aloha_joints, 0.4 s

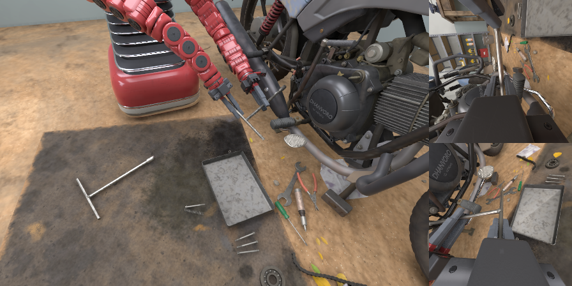R joints 21 19 -31 -5 104 6 -96, 627 236 263, 54 49 -69, 28 -87 -40, 9. L joints -6 -2 20 17 20 3 -68, 619 356 266, 96 9 -26, -26 -2 -97, 17. Torso joints 200. Camera 1141 -82 794, -59 26 -77, 35 93 4
[-0.102, -0.036, 0.341, 0.298, 0.341, 0.049, -1.192, 0.22, 0.368, 0.325, -0.548, -0.085, 1.811, 0.100, -1.682, 0.12, 0.200]

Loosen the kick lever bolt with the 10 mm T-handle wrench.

[-0.103, -0.035, 0.340, 0.297, 0.340, 0.051, -1.193, 0.21, 0.436, 0.256, -0.558, -0.031, 2.032, 0.120, -2.138, 0.00, 0.200]
